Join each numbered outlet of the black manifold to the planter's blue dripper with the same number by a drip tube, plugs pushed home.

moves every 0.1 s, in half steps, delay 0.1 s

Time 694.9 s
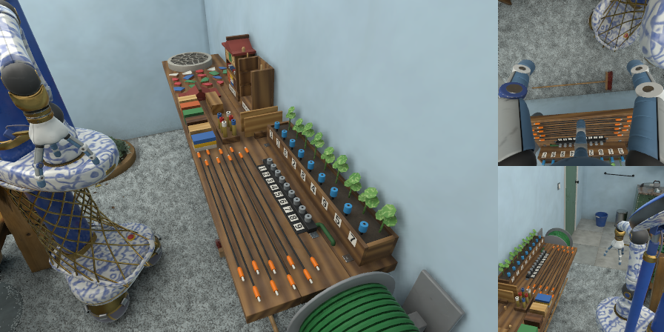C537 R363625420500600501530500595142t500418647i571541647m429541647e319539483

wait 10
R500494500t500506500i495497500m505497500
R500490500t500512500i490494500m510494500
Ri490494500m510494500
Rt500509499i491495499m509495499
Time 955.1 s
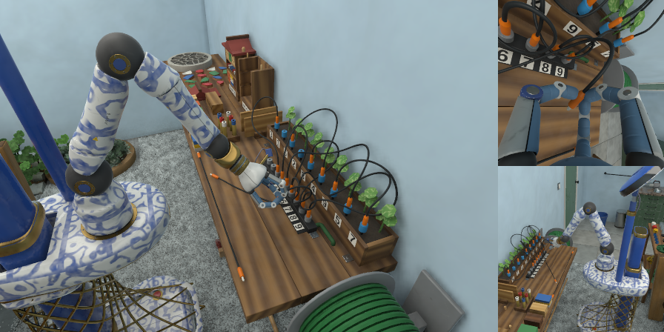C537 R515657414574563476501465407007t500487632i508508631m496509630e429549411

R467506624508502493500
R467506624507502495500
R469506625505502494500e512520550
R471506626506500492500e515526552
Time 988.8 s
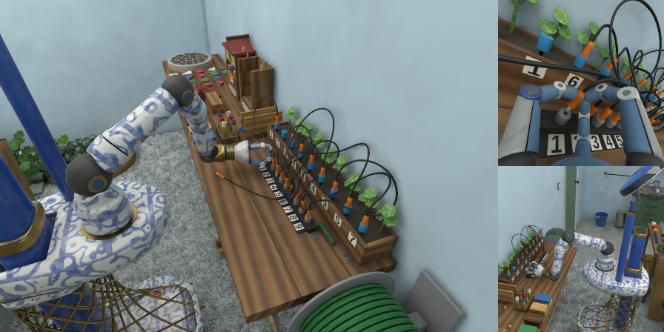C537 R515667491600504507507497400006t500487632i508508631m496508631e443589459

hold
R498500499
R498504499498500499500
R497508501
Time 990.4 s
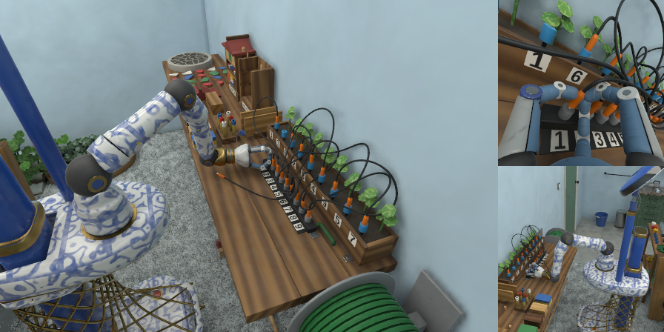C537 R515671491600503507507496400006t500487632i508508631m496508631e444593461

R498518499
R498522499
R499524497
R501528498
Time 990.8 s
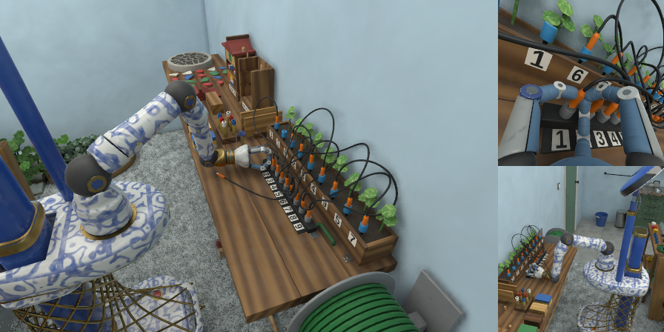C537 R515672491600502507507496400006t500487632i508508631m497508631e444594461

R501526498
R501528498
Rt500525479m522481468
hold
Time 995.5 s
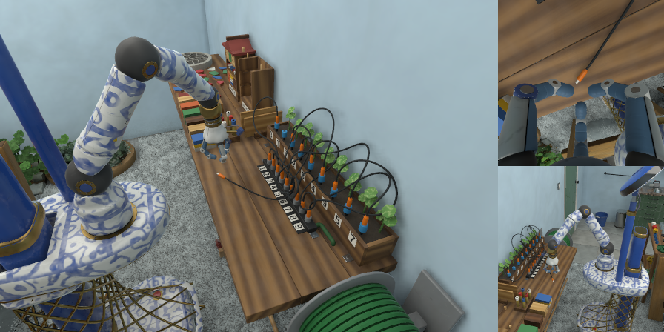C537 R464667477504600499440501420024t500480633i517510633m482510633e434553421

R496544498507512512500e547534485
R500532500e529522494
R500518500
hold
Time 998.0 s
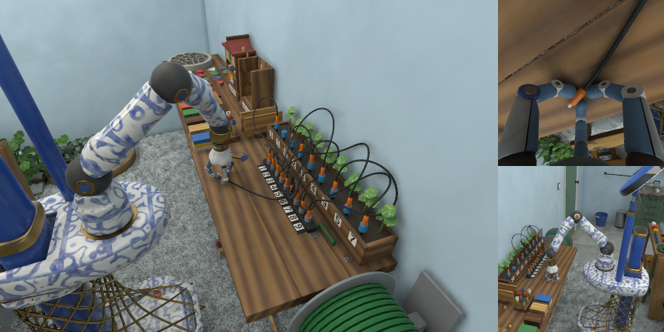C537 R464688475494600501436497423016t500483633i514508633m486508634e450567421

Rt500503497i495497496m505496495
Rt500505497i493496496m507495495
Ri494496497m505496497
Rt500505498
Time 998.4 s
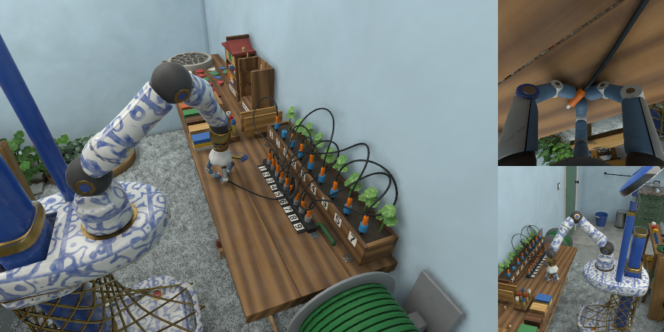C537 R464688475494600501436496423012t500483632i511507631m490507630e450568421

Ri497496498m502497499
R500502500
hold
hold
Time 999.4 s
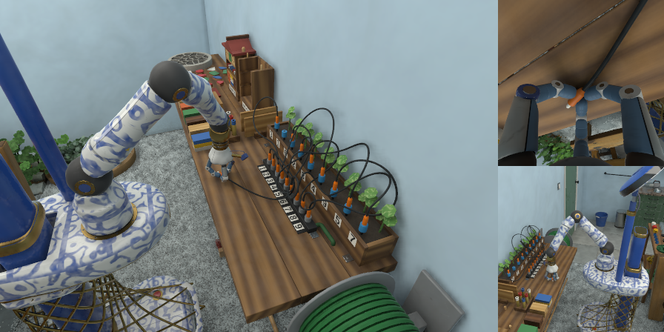C537 R464685475494600501436497423010t500484632i510507631m491506631e449566420

R506410501510482474500t500521485i479485478m520486478
R508394502511478468500t500518489i483487484m515487484
R515384505510474465500t500518488i482486482m516486482
R522378510510470465500t500520485i479485478m519485478
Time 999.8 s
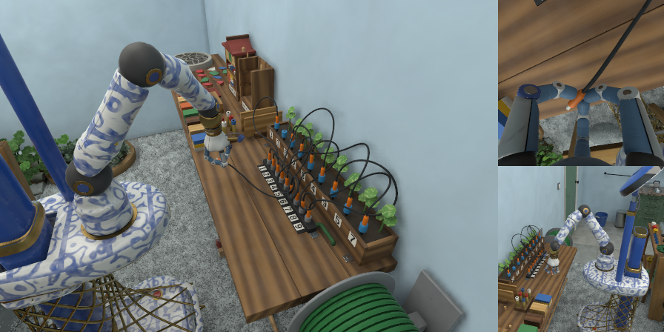C537 R466668476512599508447513416007t500485631i507508630m495507630e435553414

R535380515507470466500t500522482i477483474m521483474
R544384519502470468500t500523481i476483472m522483472
R554390526499470471500
R561394529496470471500
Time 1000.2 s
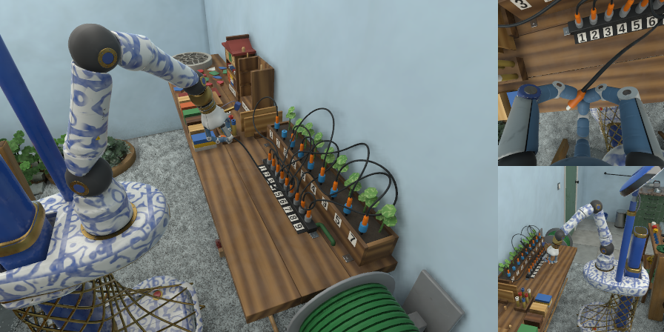C537 R474643479533593518471528408006t500486631i507508630m495507630e417543408

R568396530491472473500
R570398534486474473500
R570400534483476474500
R569400533481478475500
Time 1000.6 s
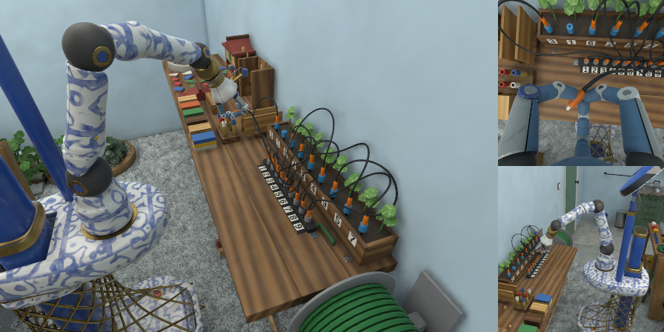C537 R488620486546587520496524403006t500486631i507508630m495508630e416543408

R569400533478482476500
R570400534476484475500
R570402534475488473500
R569402536476492471500
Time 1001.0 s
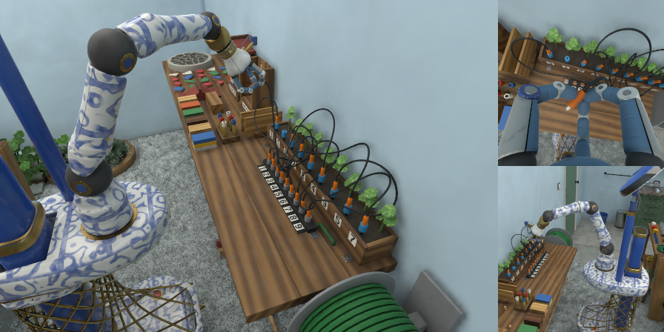C537 R503599493557581515514509401006t500486631i507508630m495508630e426547413

R572406539478494472500
R573424542480496473500
R558494541485498475500
R537568538491500478500
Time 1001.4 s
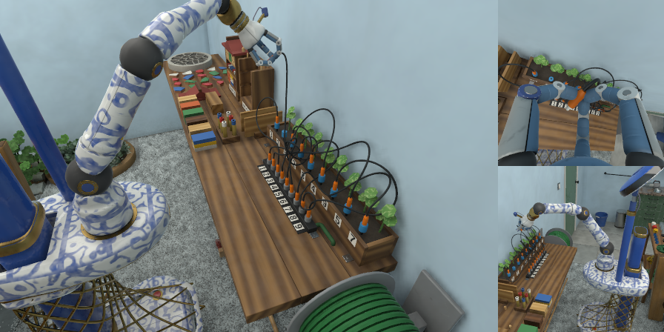C537 R519579500570571506519490402006t500486631i507508630m495508630e435557429

R516608527492500479500
R502624519494498475500
R493628514499496464500
R492630512504494455500
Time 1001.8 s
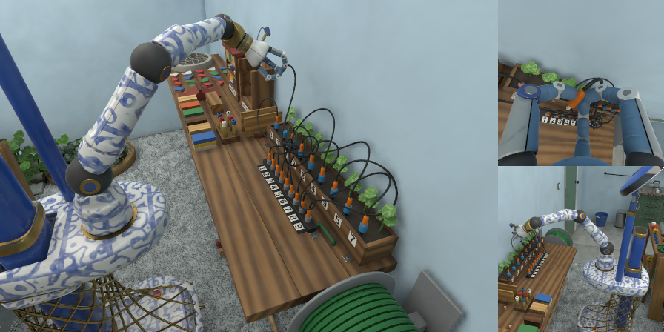C537 R524598506580559502517481403006t500486631i507508630m495508630e437559432

R492630512513488451500
R493626510521482452500e528538529
R494618508528476456500e550556526
R498608508530472461500e561574525
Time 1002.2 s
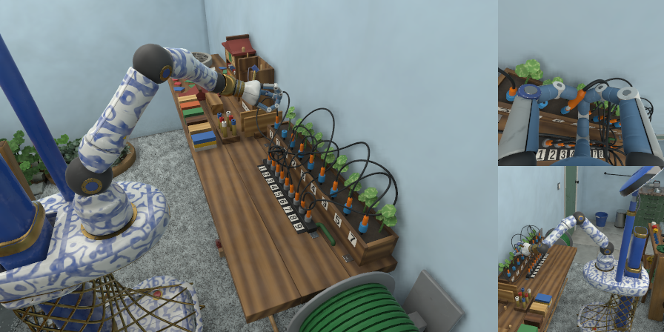C537 R523624508595529513518483403006t500486631i507508630m495508630e438563437

R502596510525476472500
R509580509517484484500
R526552510509492491500
R539530512
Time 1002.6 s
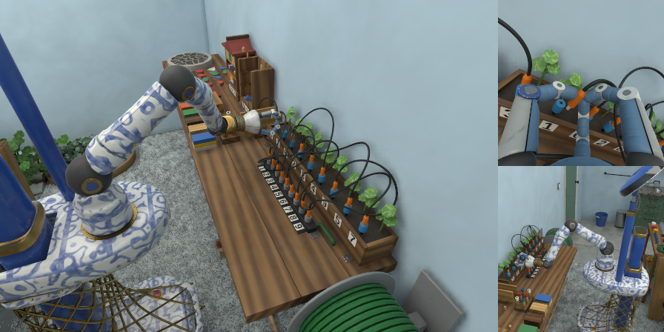C537 R523644511595506531531495405006t500486631i507508630m495508630e449578442

R540514513
R531504510
R518500504
R506498501
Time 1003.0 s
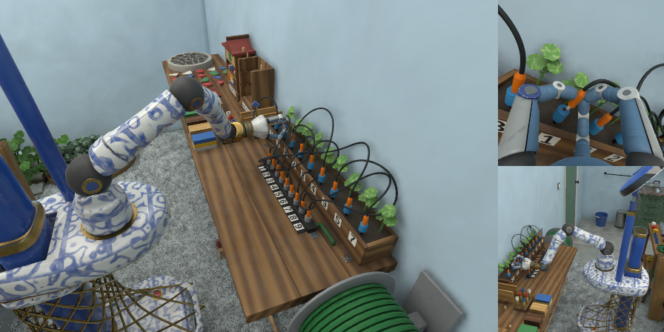C537 R531649513595504532532496405006t500486631i507508630m495508630e453585444

hold
hold
R497500501498498499500
R496504503496498498500
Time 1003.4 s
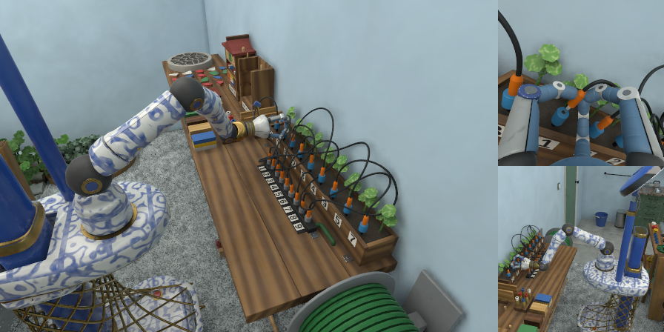C537 R531648513595504532532496405006t500486631i507508630m495508630e453585443

R494508504495500497500
R494510504
R499508502498500499500t500524481i475482471m523482471
R504508500
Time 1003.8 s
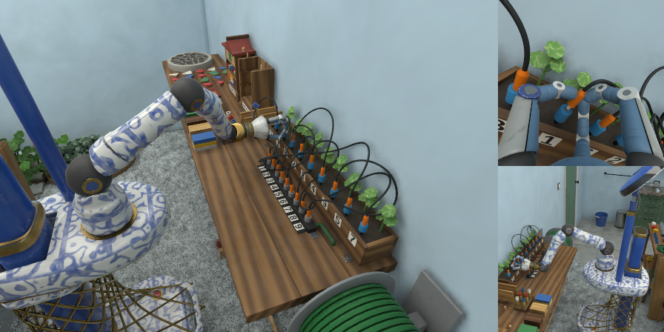C537 R530650514595503532532493406006t500486631i507508630m495508630e453586445

R504508500
R500508500
R498508499
R500508500
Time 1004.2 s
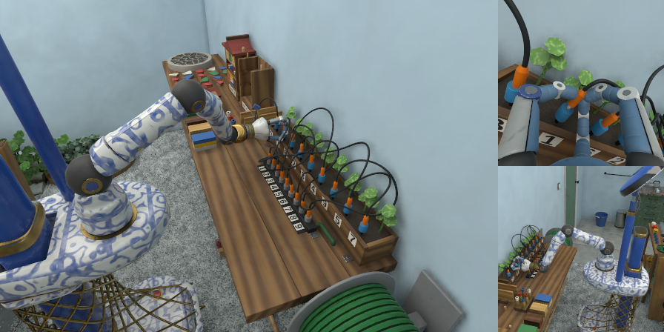C537 R531652514595503532532492406006t500486631i507508631m496508630e453588445

R500508500
R500508500
hold
hold
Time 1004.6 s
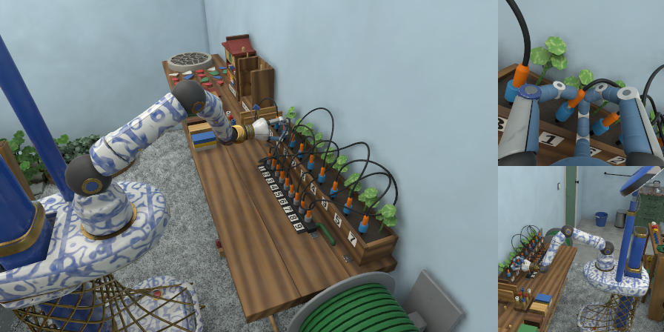C537 R531652514595503532532493406006t500486631i508508631m496508630e454588445

R500512500
R500516500498500499500
R500518500
R500520500
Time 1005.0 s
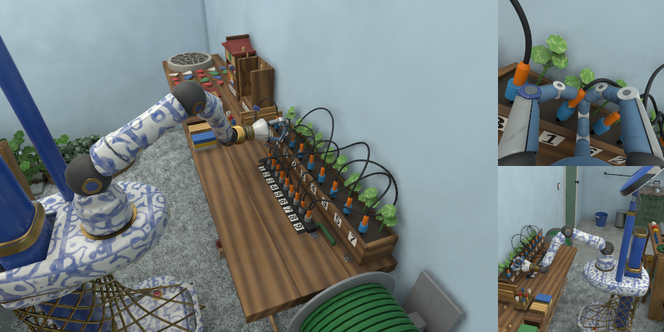C537 R531653514595502532532492406006t500486631i508508631m496508630e454589446

R501522498t500525480i474481469
R501526498
R501530498
R503528499m523482469
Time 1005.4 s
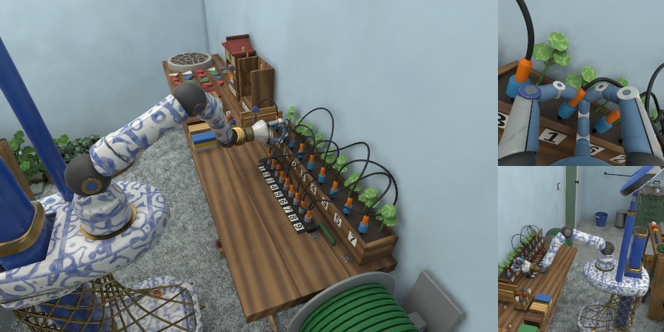C537 R531654514595502532532492406006t500486632i508508631m497507631e454590446

R501526498
hold
hold
R501512498
R503502499
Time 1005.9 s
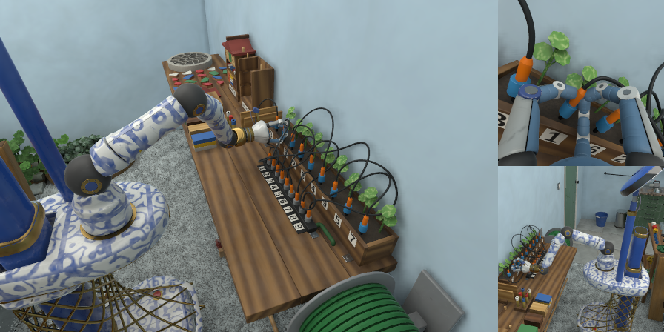C537 R531654514595501532532493406006t500486632i509508631m497507631e454591446

R503500499
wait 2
R503500499
R503496499
hold
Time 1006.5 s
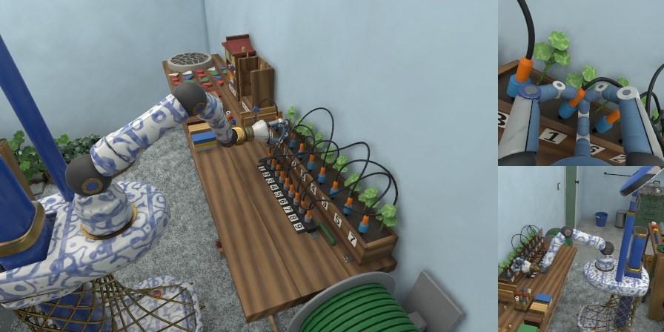C537 R531654514595503532532492406006t500486632i508508631m496507631e454590446

hold
R503498499t500523482i476483473m521484473
R503500499t500511492i489490488m508492488
Rt500496500i506500499m491502499
Rt500490502i513504502m484506502
Rt500490502i515505503m482507503
Rt500491501i514505503m484505503
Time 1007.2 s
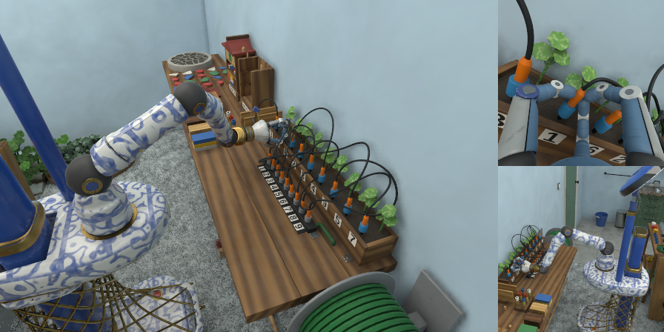C537 R531654514595503532532492406014t500482632i511508630m491509630e454590446

Rt500497499i508504501
R499502497t500501499i506503501m490501502
R489500495i505503501m490500502
R479496492i505503502
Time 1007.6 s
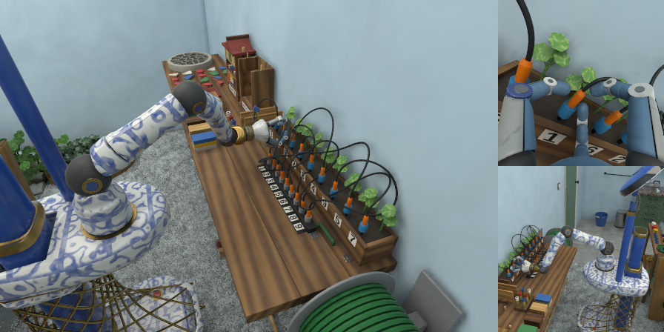C537 R531654514595503532532491406032t500475633i520511631m481513631e454589446

R464490487i502501502
R451478483i498499500m500500501
R441454480m505499500
R437432479t500495500i501501499m502502499
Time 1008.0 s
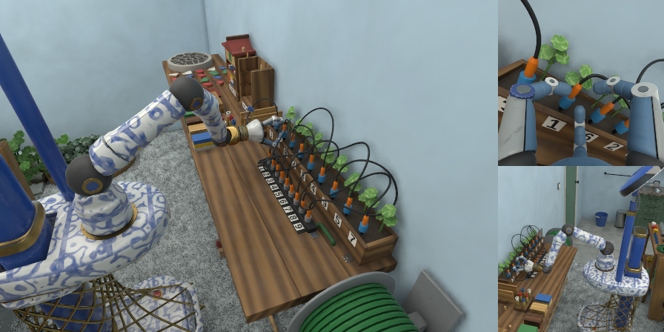C537 R524651511595503533533492406038t500476633i524514633m473513633e452584445

R435414478t500490502i507504502m496504502
R433406479501502503500t500488507i512507509m489507509
R424414474497502512500t500487512i513508513m487507513
R414430472493500523500t500491510m491505510
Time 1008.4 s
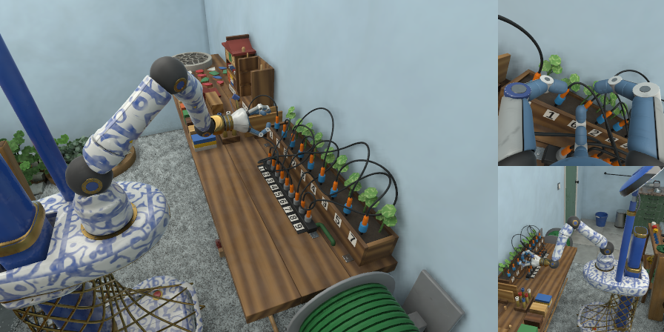C537 R510635507594503533533492406049t500468635i528516636m472516636e442568439

R414448472489500532500
R419462474488500539500
R428472479489500537500
R438478481490500531500t500498500
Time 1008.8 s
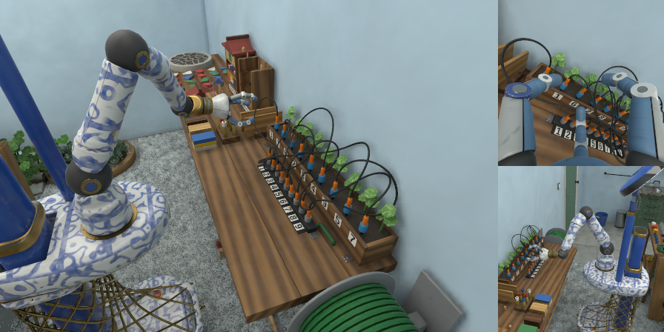C537 R493624501592525532534492406069t500459646i538522646m463521646e423549427

R451484486492500525500
R465488490493500519500
R480492495497500512500
hold
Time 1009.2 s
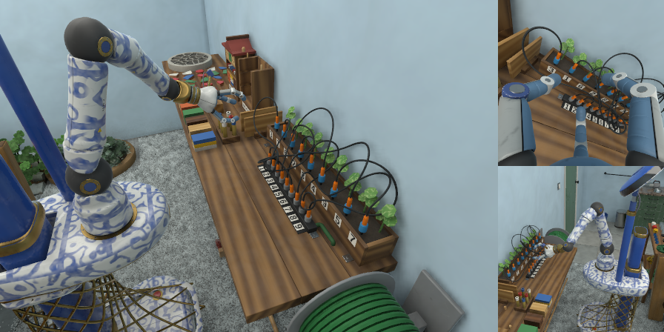C537 R482621497586542530536493407070t500457646i538522646m463521646e409542420

hold
hold
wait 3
R500502500
hold
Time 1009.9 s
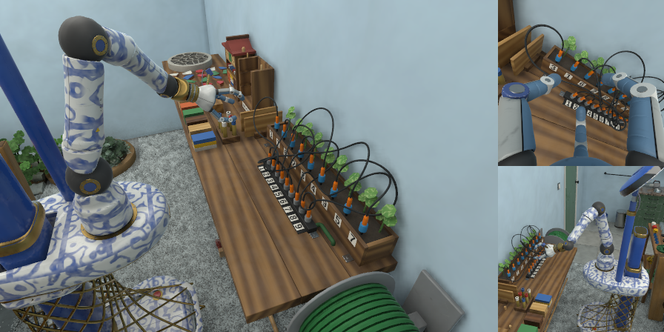C537 R481621497585544529536493407070t500457646i538522646m463521646e408542419

hold
hold
hold
hold
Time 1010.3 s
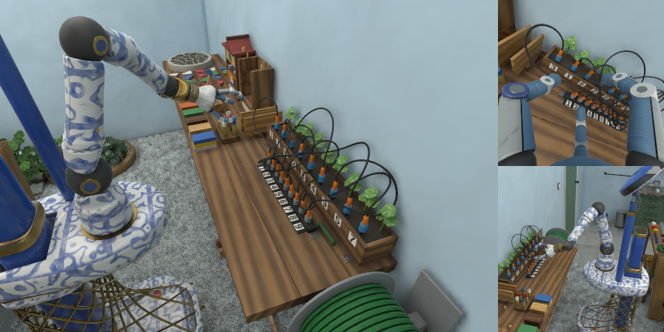C537 R481621497585544529536493407070t500457646i538522646m463521646e408542419

hold
hold
hold
hold
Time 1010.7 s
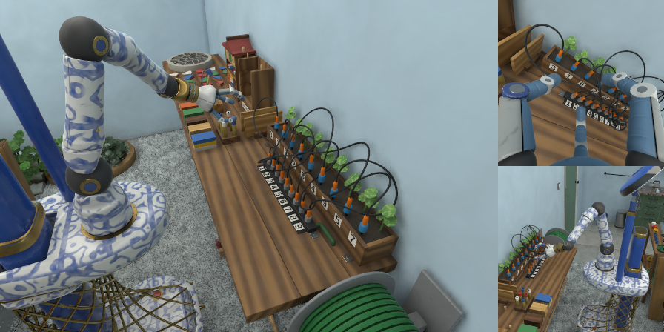C537 R481621497585544529536493407070t500457646i538522646m463521646e408542419

done
